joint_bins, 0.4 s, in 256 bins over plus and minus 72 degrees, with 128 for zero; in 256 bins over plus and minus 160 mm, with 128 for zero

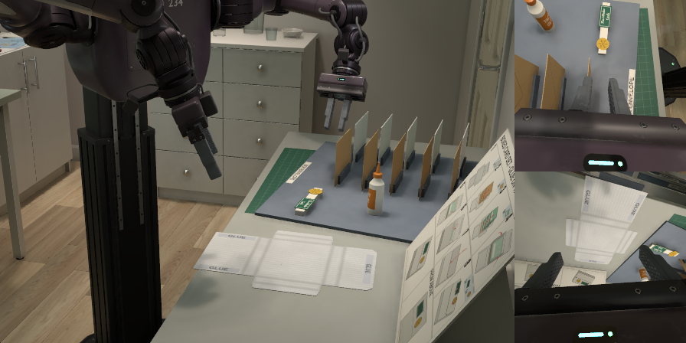R joints 126 45 -122 122 -50 11 109, 456 -89 204, 20 33 -92, -86 51 0, 110. L joints 94 125 -98 130 -67 23 -141, 288 371 146, 29 -48 -82, -85 -52 0, 23. Torso joints 734. Base. Camera 1375 -699 600, -74 57 -36, 61 79 2

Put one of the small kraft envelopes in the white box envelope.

128 128 128 128 128 128 128 255 127 121 121 120 135 125 125 53 127 128 128 128
